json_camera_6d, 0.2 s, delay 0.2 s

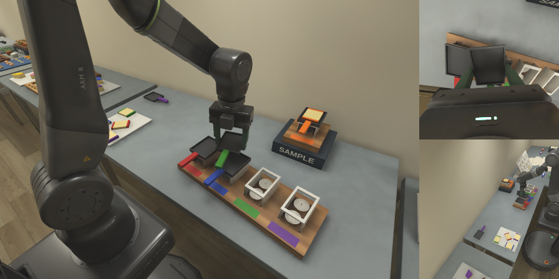R 63 9 612, 5 78 62, 92 20 -33, 70. Base. Camera 512, -5 -78 -62
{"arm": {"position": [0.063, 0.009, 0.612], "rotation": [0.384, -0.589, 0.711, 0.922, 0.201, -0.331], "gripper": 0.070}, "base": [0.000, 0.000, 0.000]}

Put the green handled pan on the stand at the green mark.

{"arm": {"position": [0.106, 0.046, 0.561], "rotation": [0.566, -0.532, 0.629, 0.823, 0.319, -0.471], "gripper": 0.062}, "base": [0.000, 0.000, 0.000]}
